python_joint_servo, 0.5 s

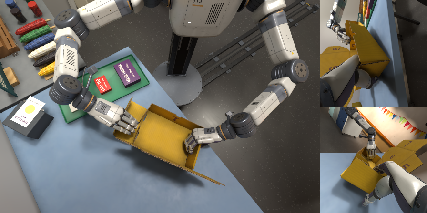R joints 57 67 -47 88 120 -70 -57, 551 -326 918, 10 25 -96, 36 89 27, 96, tips 15 -10 124, 21 101 126, 4 103 126, -13 105 122, -28 102 103. L joints 68 24 -75 77 99 -41 -84, 647 -42 822, 56 -29 -78, 33 94 -11, 6, tips 15 -37 124, 21 -57 125, 4 -58 124, -13 -58 121, -27 -60 109. Torso joints 587. Base. Camera 735 -216 1537, -36 5 -93, 1 100 5
right.servo_j([0.990, 1.175, -0.819, 1.531, 2.098, -1.214, -1.001])
right.gripper.move(0.096)
right.move_thumb(0.015, -0.010, 0.124)
right.move_index(0.021, 0.101, 0.126)
right.move_middle(0.004, 0.103, 0.126)
right.move_ring(-0.013, 0.105, 0.122)
right.move_little(-0.028, 0.102, 0.103)
left.servo_j([1.192, 0.415, -1.314, 1.345, 1.720, -0.709, -1.463])
left.gripper.move(0.006)
left.move_thumb(0.015, -0.037, 0.124)
left.move_index(0.021, -0.057, 0.125)
left.move_middle(0.004, -0.058, 0.124)
left.move_ring(-0.013, -0.058, 0.121)
left.move_little(-0.027, -0.060, 0.109)
torso.move(0.587)
base.move(0.000, 0.000, 0.000)

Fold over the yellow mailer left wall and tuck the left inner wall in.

right.servo_j([0.990, 1.174, -0.819, 1.530, 2.098, -1.214, -1.002])
right.move_index(0.021, 0.104, 0.125)
right.move_middle(0.004, 0.103, 0.125)
right.move_little(-0.028, 0.102, 0.104)
left.servo_j([1.131, 0.401, -1.226, 1.291, 1.847, -0.756, -1.654])
left.gripper.move(0.001)
left.move_thumb(0.014, -0.046, 0.120)
left.move_index(0.021, -0.053, 0.123)
